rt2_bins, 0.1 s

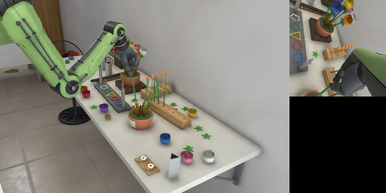R 544 -168 1070, 1 -30 -95, 90 42 -12, 0, tips 17 37 124, 17 53 126, 6 45 63, -10 43 56. Base. Camera -199 -951 1492, 65 61 -45, 69 -72 2

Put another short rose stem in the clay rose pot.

0 128 127 126 128 128 128 254 128 128 128 128 128 128 128 128 128 128 128 128 128 128 128
